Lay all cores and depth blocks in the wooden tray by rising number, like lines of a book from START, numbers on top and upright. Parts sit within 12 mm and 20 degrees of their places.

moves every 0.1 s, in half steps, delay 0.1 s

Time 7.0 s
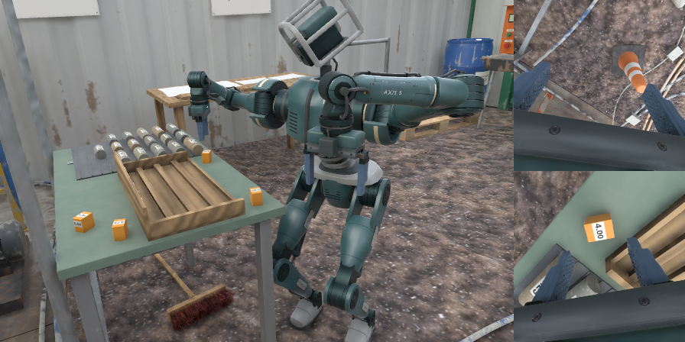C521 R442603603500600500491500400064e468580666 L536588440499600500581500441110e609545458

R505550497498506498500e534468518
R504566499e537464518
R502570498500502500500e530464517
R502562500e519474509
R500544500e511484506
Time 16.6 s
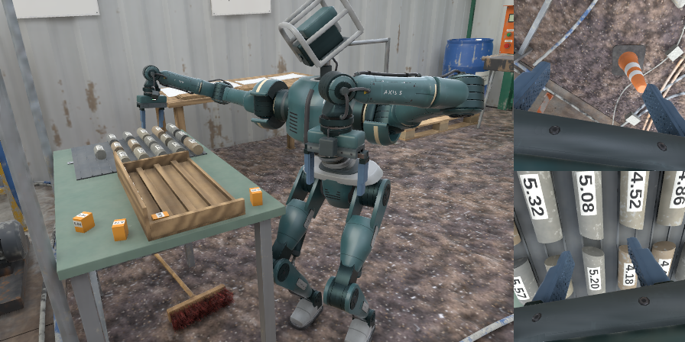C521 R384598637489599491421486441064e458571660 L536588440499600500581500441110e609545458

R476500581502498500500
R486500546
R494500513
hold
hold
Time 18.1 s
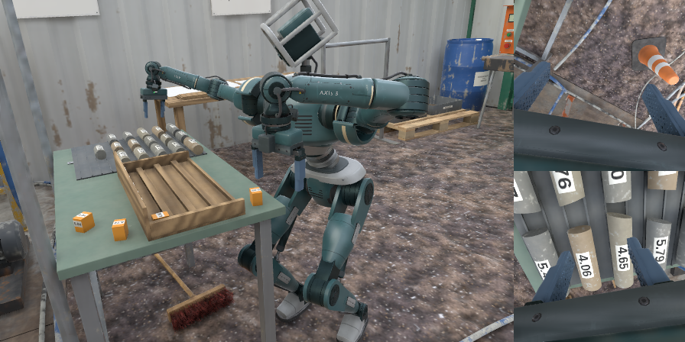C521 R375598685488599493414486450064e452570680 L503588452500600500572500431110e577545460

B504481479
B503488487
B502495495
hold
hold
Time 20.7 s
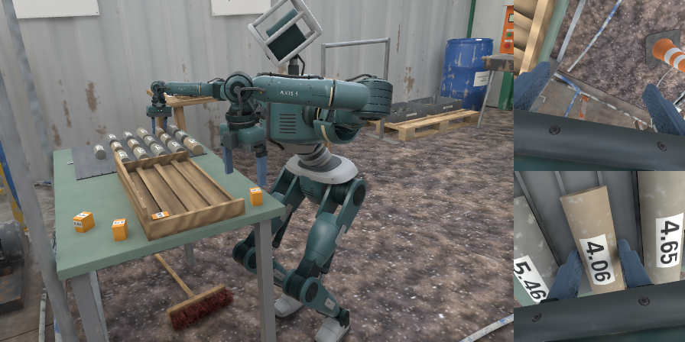C521 R374622698487599494411486456042e455573692 L486588460499600500567500426110e561545463

R504440500
R510420486
R515420466e504496502
R520448437
R523480409
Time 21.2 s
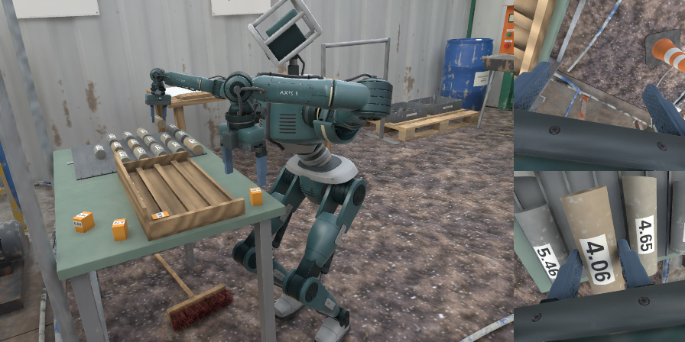C521 R376606694487599494411486456042e456571692 L486588460500600500567500426110e561545463

R525496395
R525500391e504504504
R525500391e496504500
R525500393e488502496
R525500391500500498500e480502493
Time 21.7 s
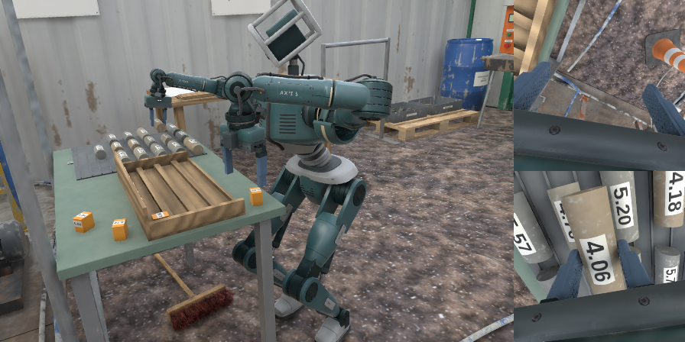C521 R383605666487599494411486456042e458572693 L486588460500600500567500426110e561545463

R525500393e472500489
R525498393e466498485
R525498395e461498481
R523498393e453498475
R523498393
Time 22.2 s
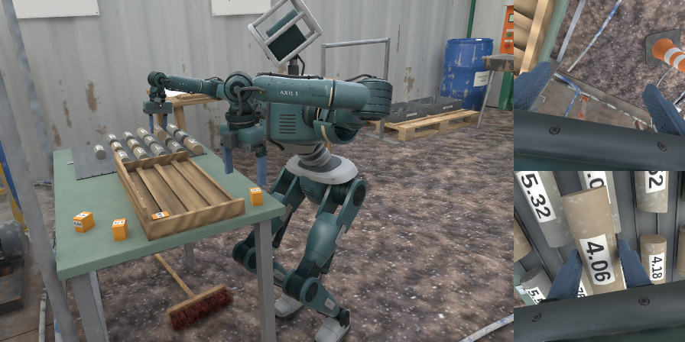C521 R389605637488599494411486456042e451572690 L486588460499600500567500426110e561545463

R525498393
R525498395
R523498393
R523498395
R525498395500500502500
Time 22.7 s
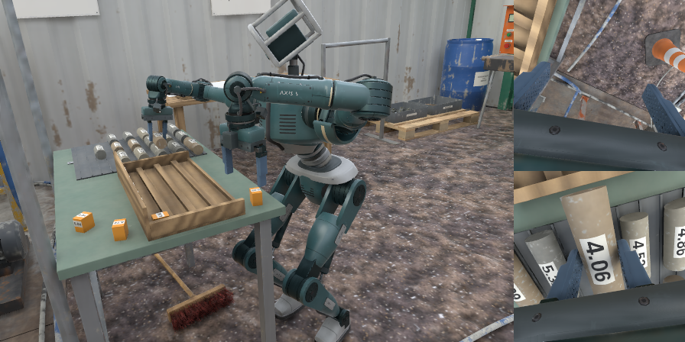C521 R396605608488599494411487456042e434571679 L486588460500600500567500426110e561545463

R525496395
R523496393e439494416
R523498395e447488412
R523498395
R523498395
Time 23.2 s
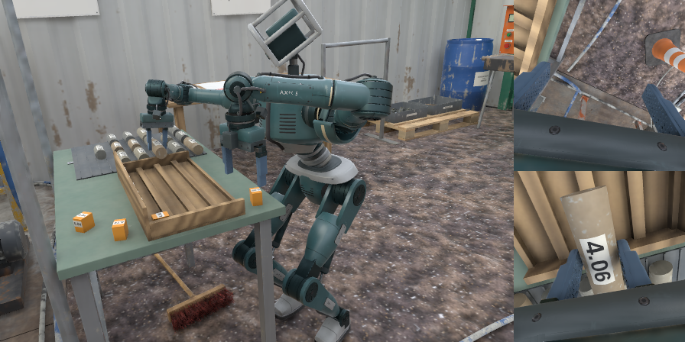C521 R402605579487599494411486456042e417570657 L486588460500600500567500426110e561545463

R523498393
R523498395
R525498395
R525498395
R523498395
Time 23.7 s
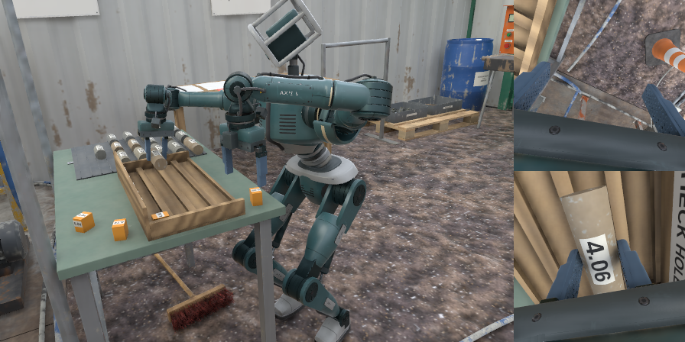C521 R409605550488599494411486456042e409569629 L486588460500600500567500426110e561545463

R523496395
R523496393
R523496393
R523496393
R523496395
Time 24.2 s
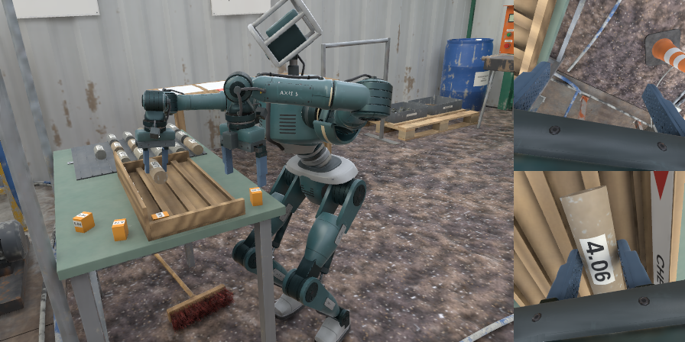C521 R415605521488599494411487456042e411567600 L486588460500600500567500426110e561545463

R523498395
R523498395
R519496403
R516496419
R509496452
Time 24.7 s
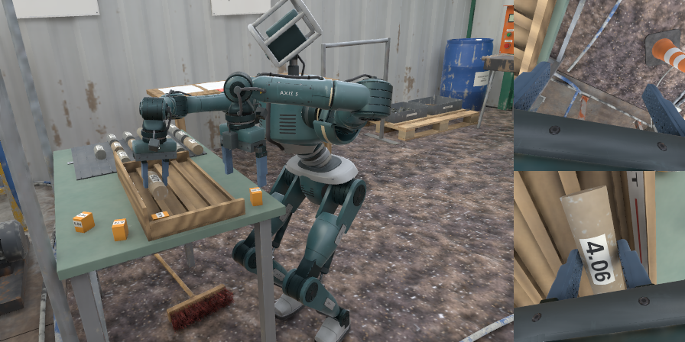C521 R422605494488599495411487456042e425565573 L486588460500600500567500426110e561545463

hold
hold
hold
R494508498
R490520498
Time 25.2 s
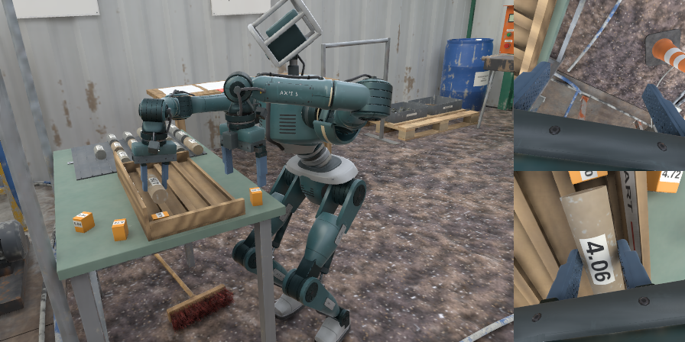C521 R422605490487599494411486456042e429564568 L486588460499600500567500426110e561545463

R490542496
R492556494
R496554492
R500540488
R502524490
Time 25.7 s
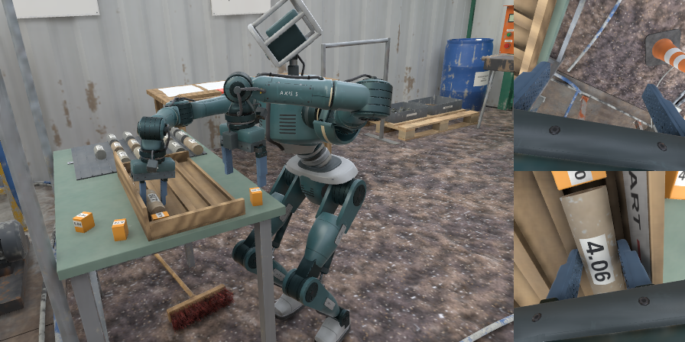C521 R420618488488599494411486456042e430570567 L486588460500600500567500426110e561545463

R500514494500500500510
R498506500500500500505
hold
hold
R500498500
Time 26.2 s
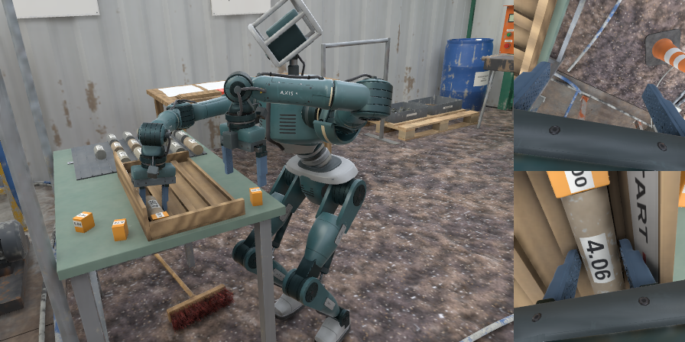C521 R420621487488599494411486456047e431572566 L486588460499600500567500426110e561545463

R502472502
R506442502
R508414504
R508406512500500500517
R495426542
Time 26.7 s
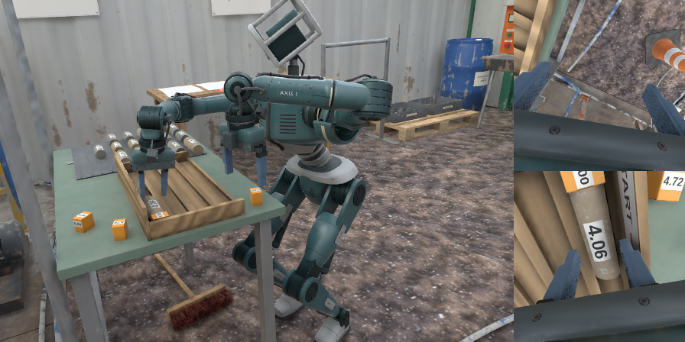C521 R421607488488599494411486456047e431566566 L486588460499600500567500426110e561545463

R478456573
R465482593
R463496601
R463502603
R461502603
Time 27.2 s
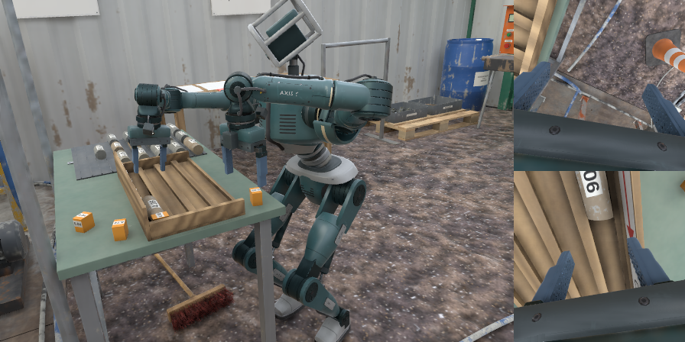C521 R415598507487599493411485456064e418562584 L486588460499600500567500426110e561545463

R461502603
R463502601
R463502603
R461500603
R461500601
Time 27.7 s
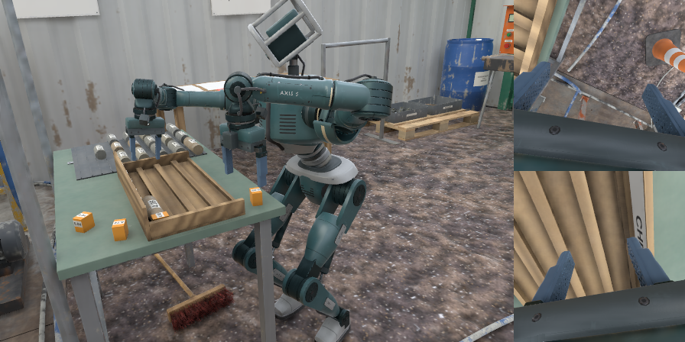C521 R404598537487599493411485456064e409565611 L486588460499600500567500426110e561545463

R461500601
R463500599
R463500599
R463500601
R463500599
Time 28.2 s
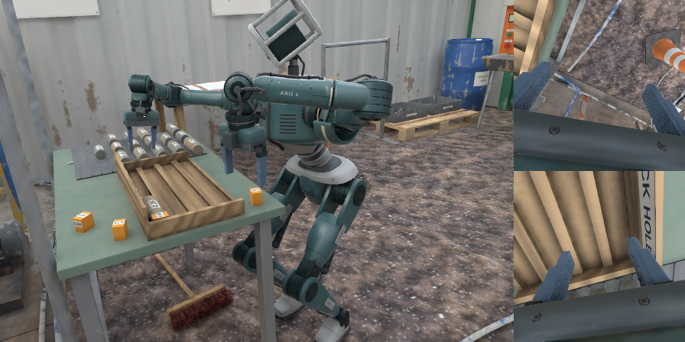C521 R393598565487599493411486456064e410567637 L486588460499600500567500426110e561545463

R461500599
R461500601
R463500601
R463500601
R461500599500498500500
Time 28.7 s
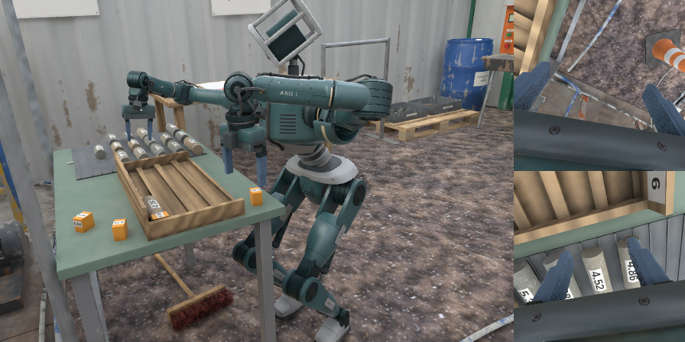C521 R383598592487599494411486456064e418570659 L486588460499600500567500426110e561545463

R461500599
R461500601
R461500601
R461500599
R461500599
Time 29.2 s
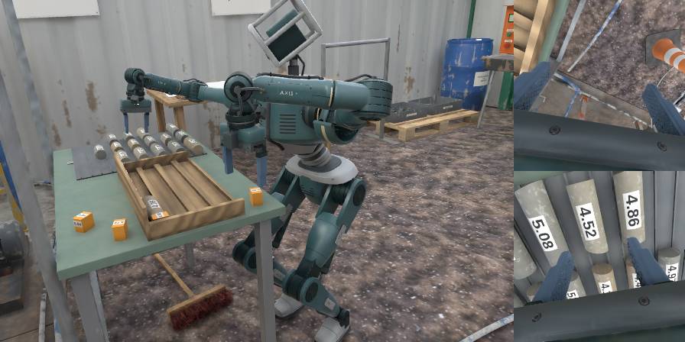C521 R373598620488599493412486455064e428570673 L486588460499600500567500426110e561545463

R461500601
R463500599
R465500591
R470500577
R483500545
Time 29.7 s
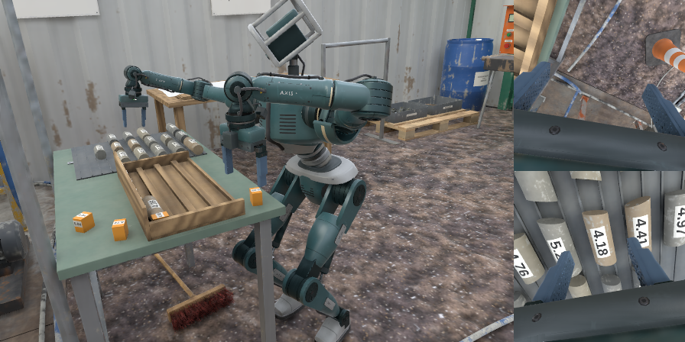C521 R363598646488599493412486455064e434570678 L486588460499600500567500426110e561545463

hold
R500498500
hold
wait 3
R498500498
hold
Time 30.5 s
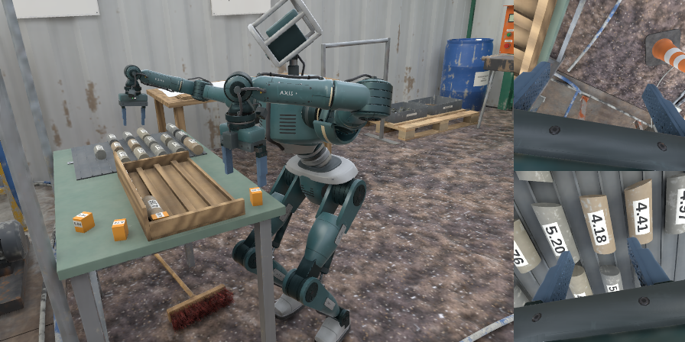C521 R361598650487599494412486455064e434570679 L486588460499600500567500426110e561545463

hold
hold
R498530498
R496562494500502500500
R494584494
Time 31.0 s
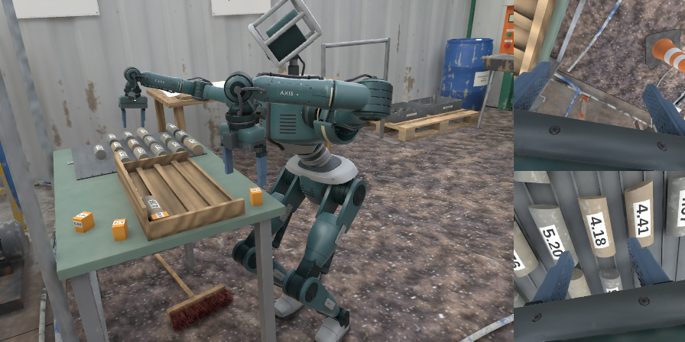C521 R361602649487599494412486455064e434570679 L486588460499600500567500426110e561545463

R492588494
R492576494
R494556496
R496530498
hold
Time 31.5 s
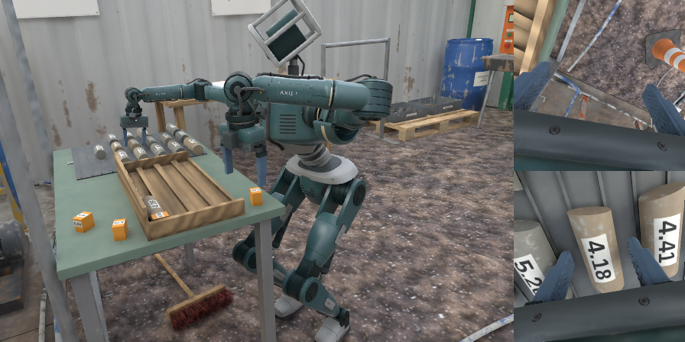C521 R359622648487599494411486456064e435571680 L486588460499600500567500426110e561545463

hold
R500498500500500500460
R500500500500500500460
R500500500500500500460
R500500500500500500460
R500500500500500500460
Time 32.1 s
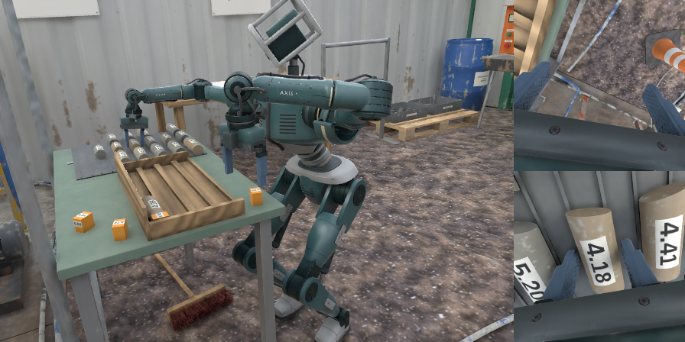C521 R359622648487599494411486456045e435571680 L486588460499600500567500426110e561545463

R500500500500500500490
R502494502500500500490
R504470502500500500490
R506442500e500506500 Le500498500
R512422488
